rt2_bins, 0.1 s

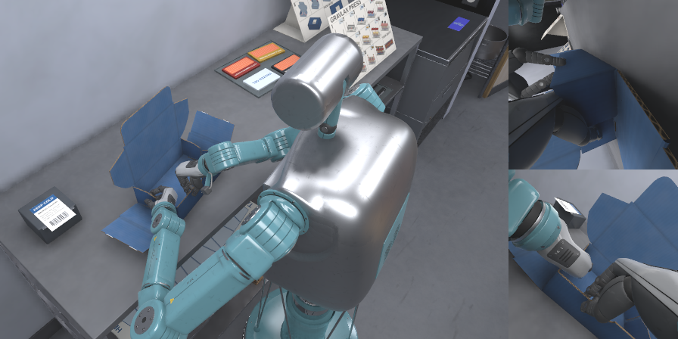R 424 72 73, 7 1 -100, 100 7 7, 0, tips 15 30 124, 23 44 123, 3 44 123. L 516 147 42, 86 4 -50, -7 100 -4, 0, tips 12 -38 125, 19 -51 125, 4 -52 124. Base. Camera -160 666 1040, 35 -58 -73, -85 -53 2

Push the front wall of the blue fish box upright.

0 127 128 128 128 128 128 255 128 127 128 128 128 128 128 129 128 128 128 128 128 128 128 255 128 128 128 128 128 128 128 128 128 128 128 128
